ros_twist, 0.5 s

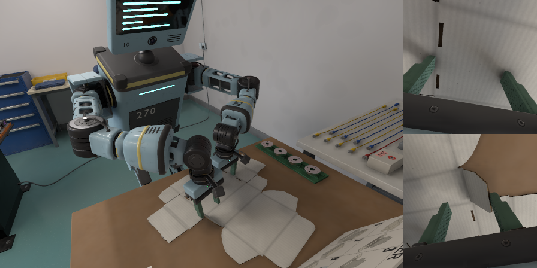R 615 -110 70, 0 9 -100, 7 -99 -9, 59. L 500 58 15, -9 0 -100, 7 -100 0, 99. Base. Camera 1008 -389 575, -72 51 -46, 61 79 -9

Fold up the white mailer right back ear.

right_twist: {linear: {x: -0.006, y: 0.071, z: -0.003}, angular: {x: 0.42, y: 0.03, z: 0.01}}
right_gripper: {position: 0.024}
left_twist: {linear: {x: 0.000, y: 0.000, z: 0.000}, angular: {x: 0.00, y: 0.00, z: 0.00}}
left_gripper: {position: 0.100}
cmd_vel: {linear: {x: 0.000, y: 0.001}, angular: {z: 0.001}}
